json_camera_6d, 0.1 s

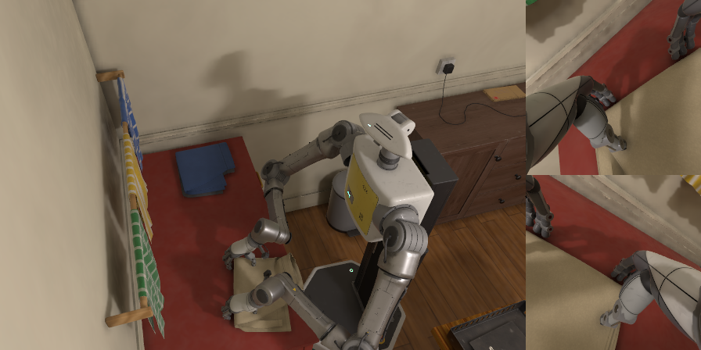R -87 366 1698, 4 71 70, -100 4 3, 79, tips 11 4 134, 25 98 135, 7 99 135, -11 99 131. L -78 507 1570, 5 62 78, 100 -3 -3, 78, tips 11 -4 134, 25 -98 136, 7 -98 136, -12 -99 131. Base. Camera 2328, 0 -68 -74
{"right": {"position": [-0.087, 0.366, 1.698], "rotation": [0.006, 0.701, -0.713, -0.999, 0.036, 0.027], "gripper": 0.079, "thumb": [0.011, 0.004, 0.134], "index": [0.025, 0.098, 0.135], "middle": [0.007, 0.099, 0.135], "ring": [-0.011, 0.099, 0.131]}, "left": {"position": [-0.078, 0.507, 1.570], "rotation": [-0.005, -0.781, 0.624, 0.999, -0.033, -0.034], "gripper": 0.078, "thumb": [0.011, -0.004, 0.134], "index": [0.025, -0.098, 0.136], "middle": [0.007, -0.098, 0.136], "ring": [-0.012, -0.099, 0.131]}, "base": [0.000, 0.000, 0.000]}

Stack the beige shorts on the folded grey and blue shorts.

{"right": {"position": [-0.087, 0.370, 1.704], "rotation": [0.006, 0.699, -0.715, -0.999, 0.036, 0.027], "gripper": 0.079, "thumb": [0.011, 0.003, 0.134], "index": [0.025, 0.098, 0.135], "middle": [0.007, 0.099, 0.135], "ring": [-0.011, 0.098, 0.131]}, "left": {"position": [-0.078, 0.511, 1.576], "rotation": [-0.005, -0.781, 0.624, 0.999, -0.032, -0.033], "gripper": 0.078, "thumb": [0.011, -0.004, 0.134], "index": [0.025, -0.098, 0.136], "middle": [0.007, -0.098, 0.136], "ring": [-0.012, -0.099, 0.131]}, "base": [0.000, 0.000, 0.000]}
